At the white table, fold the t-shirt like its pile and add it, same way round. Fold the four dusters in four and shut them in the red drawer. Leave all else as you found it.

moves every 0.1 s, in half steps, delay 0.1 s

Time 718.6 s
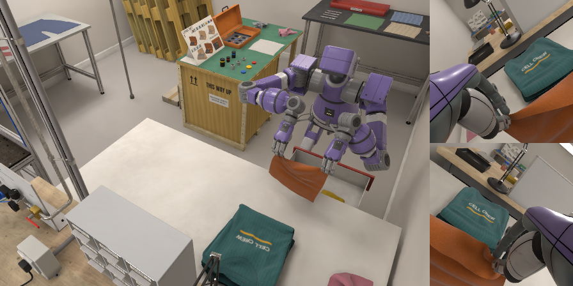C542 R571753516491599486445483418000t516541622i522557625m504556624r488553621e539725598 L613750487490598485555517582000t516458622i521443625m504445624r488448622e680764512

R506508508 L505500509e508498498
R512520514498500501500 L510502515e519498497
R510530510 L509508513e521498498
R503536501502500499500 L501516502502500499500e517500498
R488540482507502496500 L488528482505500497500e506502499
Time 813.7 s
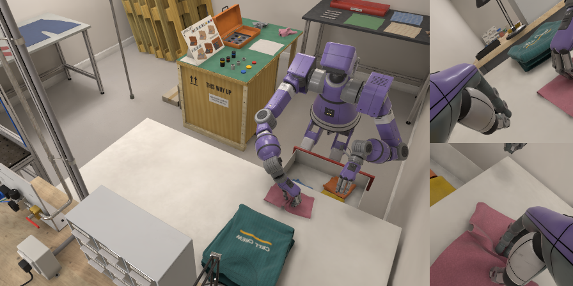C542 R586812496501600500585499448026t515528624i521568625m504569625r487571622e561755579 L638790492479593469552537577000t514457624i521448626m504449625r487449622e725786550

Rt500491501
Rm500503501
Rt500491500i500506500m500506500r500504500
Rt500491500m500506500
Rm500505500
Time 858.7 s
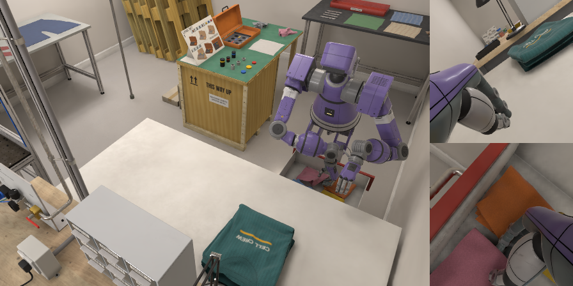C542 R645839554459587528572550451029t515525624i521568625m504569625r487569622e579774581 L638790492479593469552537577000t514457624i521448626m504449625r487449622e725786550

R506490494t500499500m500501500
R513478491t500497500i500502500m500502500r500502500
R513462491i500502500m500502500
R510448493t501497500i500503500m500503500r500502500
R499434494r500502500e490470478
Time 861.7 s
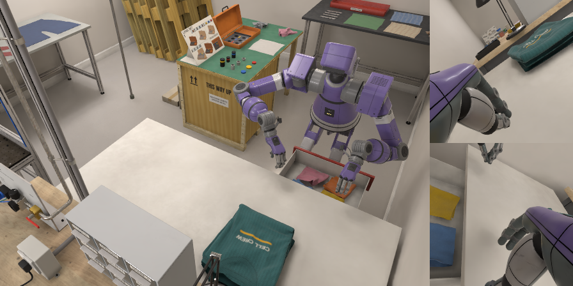C542 R571788540499600497544498410059t514510624i521584625m504584625r487584622e535747632 L638790492479593469552537577000t514457624i521448626m504449625r487449622e725786550

R425498499490518494500i500501500
R432500500491516496500i500501500m500501500
R444498501491512496500
R462500500494508497500
R479500500
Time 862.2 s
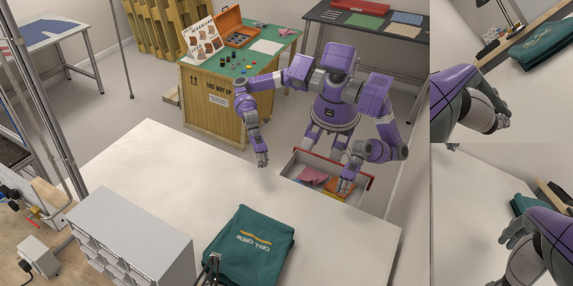C542 R551788539504599487529486405062t514509624i521585625m504585625r487585622e535744642 L638790492479593469552537577000t514457624i521448626m504449625r487449622e725786550

R495500498500502500500
hold
hold
hold
hold
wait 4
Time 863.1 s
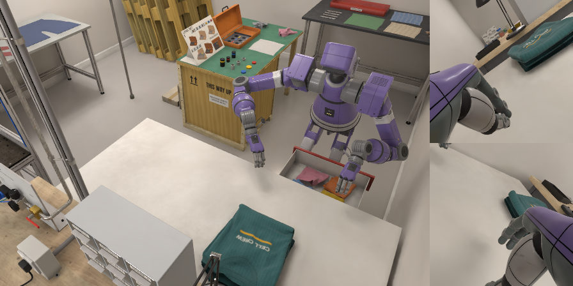C542 R550788539504599486527486405062t514509624i521585625m504585625r487585622e535744642 L638790492479593469552537577000t514457624i521448626m504449625r487449622e725786550

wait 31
B499498500
B497493500
B493487500
B490480500
B487474500
B485470500
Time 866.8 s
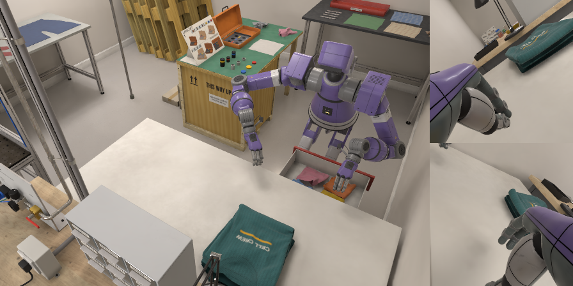C542 R546788545504599487527486405062t514509624i521585625m504585625r487585622e530744650 L635790498479593469552537577000t514457624i521448626m504449625r487449622e721786558

B483467500
B483465500
B483466500
B484468500
B485470500
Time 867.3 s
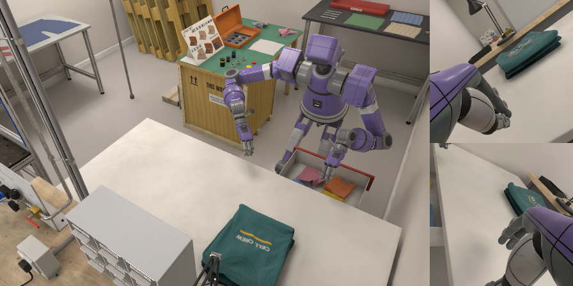C542 R536788563504599486527486405062t514509624i521585625m504585625r487585622e520744667 L625790516479593469552537577000t514457624i521448626m504449625r487449622e711786576

B487474500
B489479500
B492485500
B496492500
hold
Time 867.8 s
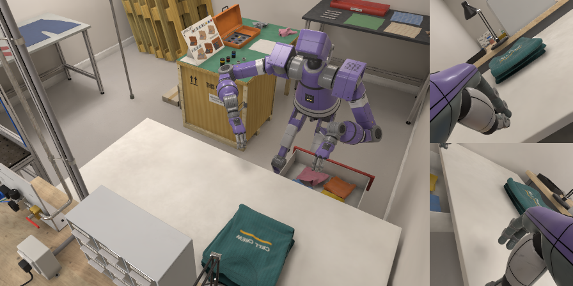C542 R530788574504599486527486405062t514509624i521585625m504585625r487585622e515744677 L618790527479593469552537577000t514457624i521448626m504449625r487449622e706786585

hold
hold
hold
hold
hold
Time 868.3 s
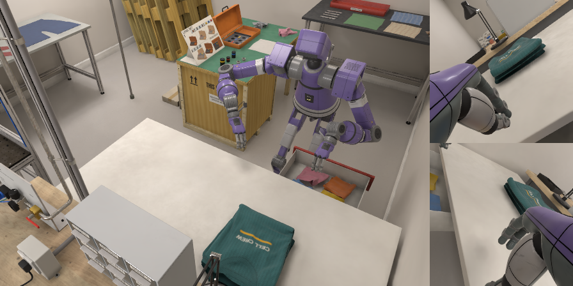C542 R530788574504599486527486405062t514509624i521585625m504585625r487585622e515744677 L618790527479593469552537577000t514457624i521448626m504449625r487449622e705786585

hold
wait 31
L501508506502500499500
L502518512504500498500
L506532520505500497500
L507540526506500494500
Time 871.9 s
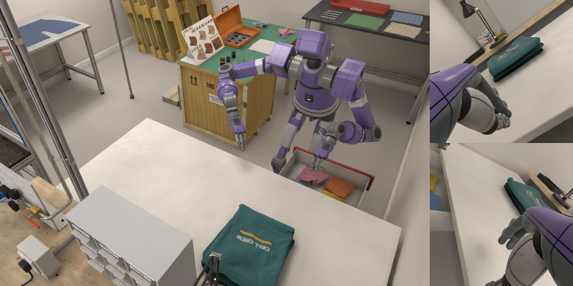C542 R530788574504599486527486405062t514509624i521585625m504585625r487585622e515744677 L619792528480593470552536577000t514457624i521448626m504449625r487449622e706786587

L509546529506500494500
L511550533509500495500
L513552534509500495500
L513550534508500494500
L513548534510500493500
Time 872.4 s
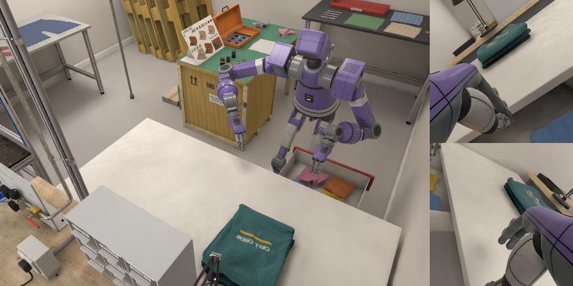C542 R530788574504599486527486405062t514509624i521585625m504585625r487585622e515744677 L622806537484596477554528580000t514457624i521448626m504449625r487449622e710787597

L515550533510500493500
L517548532510500493500
L518548534512500493500
L515544533511500494500
L515540528508500494500
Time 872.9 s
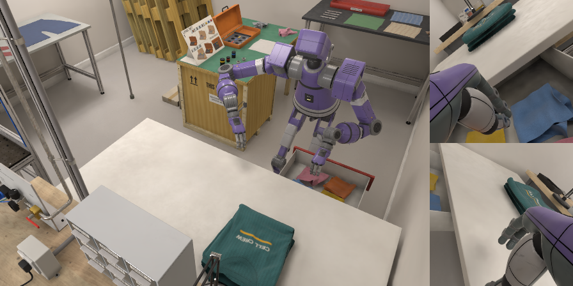C542 R530788574504599486527486405062t514509624i521585625m504585625r487585622e515744677 L626819547491599487555516582000t514457624i521448626m504449625r487449622e713787604

L512532523506500494500
L508522516505500497500
L506516508
L504516503502500499500e504496500
L504520500e504498500
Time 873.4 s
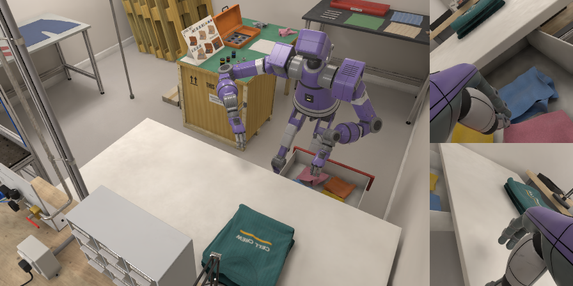C542 R530788574504599486527486405062t514509624i521585625m504585625r487585622e515744677 L629826551494599491556511582000t514457624i521448626m504449625r487449622e714786607

L504524500e503498505
L506530499e502500508
L506530499e501500506
L505532497e501500506
L507532496t501494497i500505498m500502499r500504500e500500504
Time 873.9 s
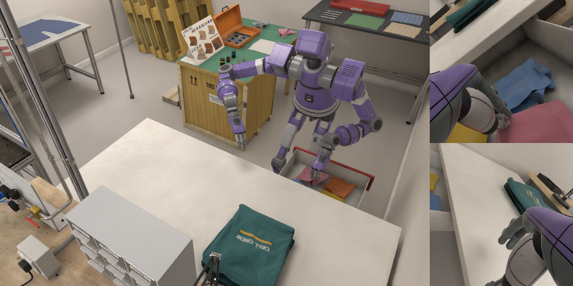C542 R530788574504599487527486405062t514509624i521585625m504585625r487585622e515744677 L631832551494599491556510582000t514457624i521448626m504449625r487449622e715786608

L509532495t501487495i499509496m500503498e500500504
L509530495t502483493i499511495m501505497e500500504
L510528493i498511496m501504498e499498503
L510526493e501498502
L509520495
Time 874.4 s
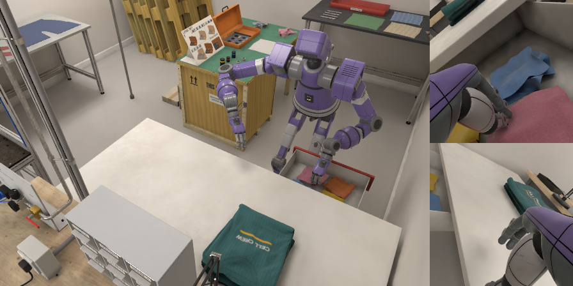C542 R530788574504599486527486405062t514509624i521585625m504585625r487585622e515744677 L633841550494599491556511582000t514455623i522449626m504450624r487453622e715786609

L505516497
hold
hold
hold
L502500499
L504490498
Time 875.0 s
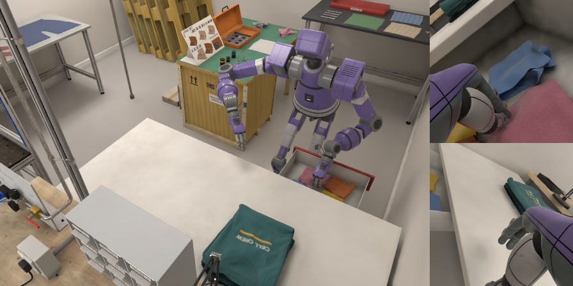C542 R530788574504599486527486405062t514509624i521585625m504585625r487585622e515744677 L634844549494599491556511582000t514455623i521449626m504450625r487453622e715785610

L504478495498500501500
L507460492496500502500
L514448488493502504500
L525440482490506507500t502491497i499507497m500501499r500497500
L532440479488510511500t502499500i499502499m500499500r500495500
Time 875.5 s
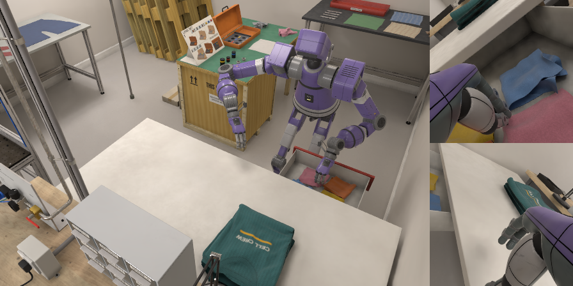C542 R530788574504599486527486405062t514509624i521585625m504585625r487585622e515744677 L636834547492599488556515581000t514455623i521448626m504450625r487453622e719783608

L532442479484510513500t501510501i500492500m500491500r500491500
L529448482482510514500t501505501i500497500m500497501r500494500
L528456489481512515500t501509501i500493500m500493501r500491500
L528462494480512518500t500504500i500498499m500498500r500496500
L529466496478510518500t500508500i500493500m500493500r500492500
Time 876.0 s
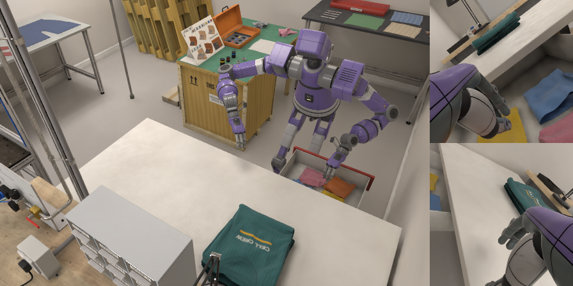C542 R530788574504599486527486405062t514509624i521585625m504585625r487585622e515744677 L644820542477594474561534571006t515463624i521442626m504442626r487442621e732769609

L530470500478510519500t500502500i500499500m500499500r500499500
L531476504480510518500t500506500i500494500m500494500r500494500
L535480506480510518500t500502500i500498500m500498500r500498500
L542486519481510519500t500507500i500493500m500493500r500493500
L545492528484508517500t500502500i500498500m500498500r500498500
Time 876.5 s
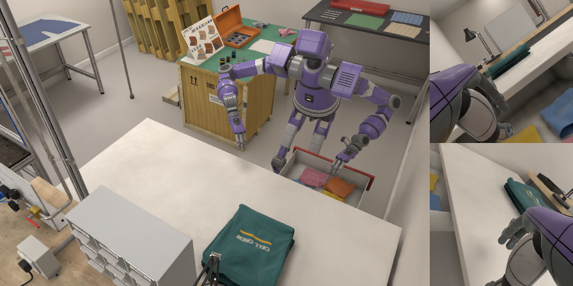C542 R530788574504599486527486405062t514509624i521585625m504585625r487585622e515744677 L652812542459582461560557556018t515470624i521436626m504436625r487436622e737761620

L538496529489506513500t500507500i500494500m500494500r500494500
L528500523491504509500i500495500m500495500r500495500
L516502512t500505500
L505500504499500503500
hold
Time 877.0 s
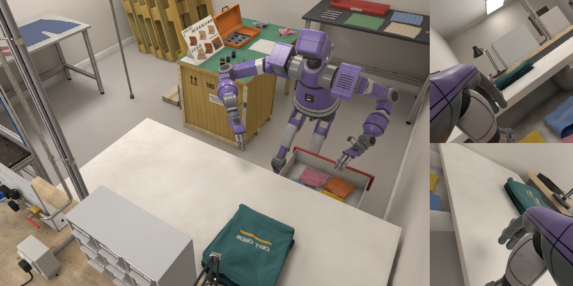C542 R530788574504599486527486405062t514509624i521585625m504585625r487585622e515744677 L659811548450574456556567549033t515477624i521429626m504429625r487428622e737757631

hold
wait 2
L506500511
L510502522498500501500
L515502537496498502500
L522502550497498504500
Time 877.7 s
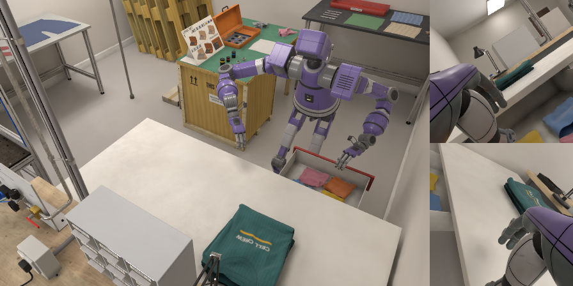C542 R530788574504599486527486405062t514509624i521585625m504585625r487585622e515744677 L661811551449574455555568548034t515478624i521429626m504429625r487428622e736756636

L524504557496498505500
L522506563496498505500
L520508567498496501500e472480567
L518510568502492499500e471474568
L516514568504490498500e469472564
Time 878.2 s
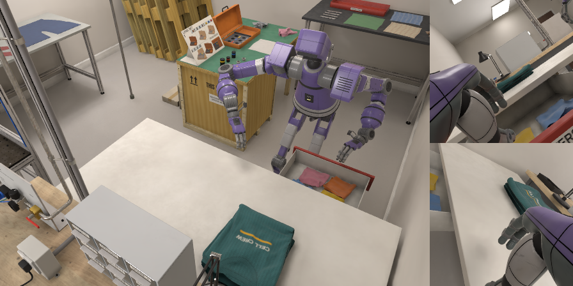C542 R530788574504599486527486405062t514509624i521585625m504585625r487585622e515744677 L666812565449571452552570548034t515478624i521429626m504429625r487428622e732751650

L514518568505488497500
L507524560504488495500
L499530548504488495500
L492544536505488497500
L487556527507486496500
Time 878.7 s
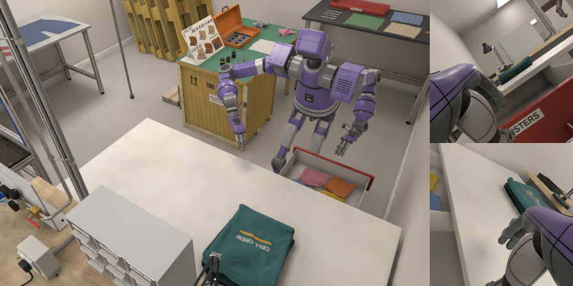C542 R530788574504599486527486405062t514509624i521585625m504585625r487585622e515744677 L669819583457575449548567557034t515478624i521429626m504429625r487428622e720747667

L487564518508484494500
L489564508506486494500
L486558491505492497500
L484550479
L488536477
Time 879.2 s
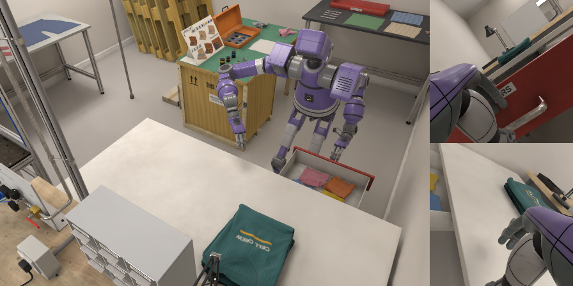C542 R530788574504599486527486405062t514509624i521585625m504585625r487585622e515744677 L666835585466579449544562565034t515478624i521429626m504429625r487428622e711759668

L491524482
L494512492
hold
hold
hold
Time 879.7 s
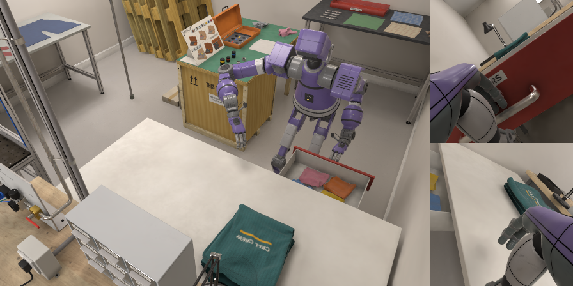C542 R530788574504599486527486405062t514509624i521585625m504585625r487585622e515744677 L664840582466579449544562566034t515478624i521429626m504429625r487428622e710763666

Lt501499500i500501500r500504500
Lt501492499i500505499m500502500
Lt502482496i500510498m500505499
Lt502474492i499515496m500508498
Li499512497m500508498
Lt499511503i500494502m500499501
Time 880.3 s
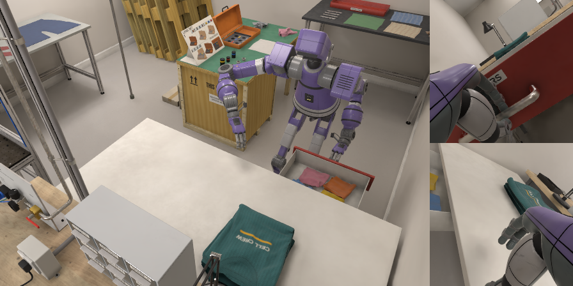C542 R530788574504599486527486405062t514509624i521585625m504585625r487585622e515744677 L664840582466579449544561566009t516462621i520440623m504436624r487432622e710763666

Lt498515504i501491503
Lt499512503i501493502m500500501r500503500
Lt500494499i500503499m500502500r500505500
Lt502481495i500511497m500505498r500504500
Lt500497500i500501500m500499500
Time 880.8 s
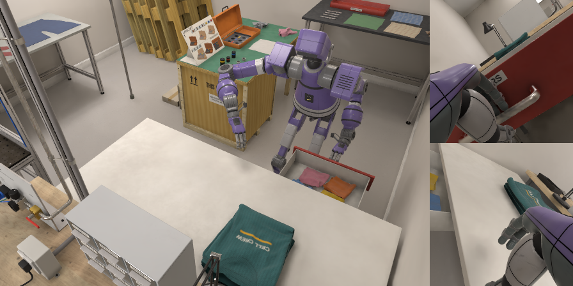C542 R530788574504599486527486405062t514509624i521585625m504585625r487585622e515744677 L664840582466579449544562565018t515469624i521436625m504436625r487436622e710763666

Lt500496499i500502500m500502500r500503500
Lt501491497i500504499m500503500r500504500
Lt501488496
Lt502483493i499509497m500505498r500503500
Lt502480491i499510496m500505498
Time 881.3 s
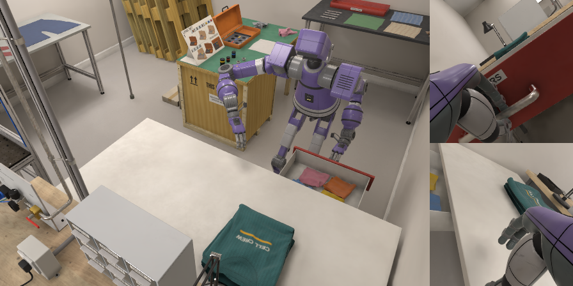C542 R530788574504599486527486405062t514509624i521585625m504585625r487585622e515744677 L664840582466579449544561566006t516462622i521442624m504441624r487440622e710763666

Lt502479491i499511496m500505498
Lr501505498
Lm500505499
Lt503479491i500511496
Lt503478491r500503499
hold
Lt503477490i499511496m501505498
hold
Lr500504499
Lm500505498
hold
hold
L500496500
L502494499
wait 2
L496496493
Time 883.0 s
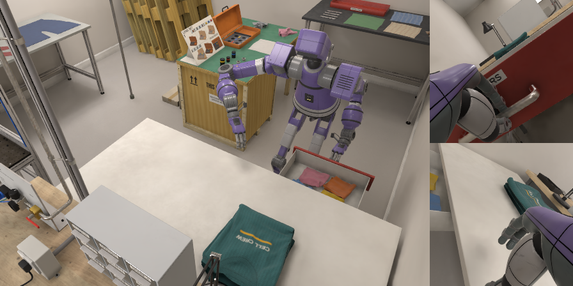C542 R530788574504599486527486405062t514509624i521585625m504585625r487585622e515744677 L664840582466579449544561566003t516462623i520444624m504443624r487442622e710763666

L491496482
L482494471r501504499
L475494461t502476489
L472494456
L469494451
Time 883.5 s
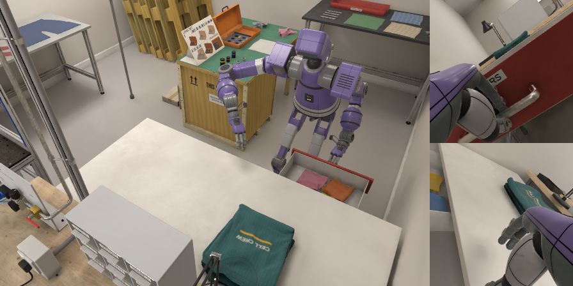C542 R530788574504599486527486405062t514509624i521585625m504585625r487585622e515744677 L660840576466579449544561566002t516462623i520444624m504444624r488443622e710766664

L468494449
L469494451
L469494451m500503498
L469494451
L469494451
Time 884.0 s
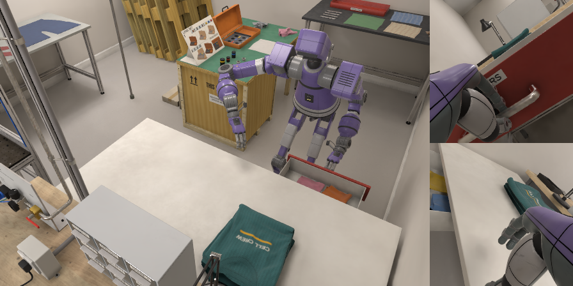C542 R530788574504599486527486405062t514509624i521585625m504585625r487585622e515744677 L651840563466579449544561566002t516462623i520445624m504444624r488443622e709774656

L469494451i500509497
L469494451
L469494451
L469494451
L468494449m500503499
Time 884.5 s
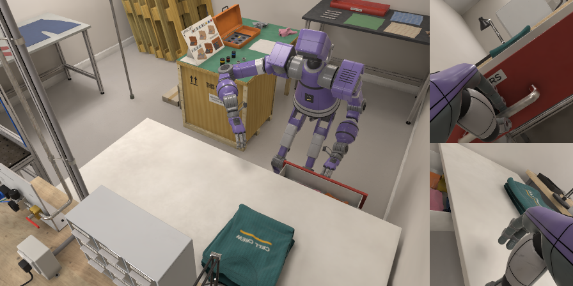C542 R530788574504599486527486405062t514509624i521585625m504585625r487585622e515744677 L643840551466579449544561566002t516462623i520445624m504444624r488443622e706782647

L468494449
L469494451
L469494451
L469494451
L468494449
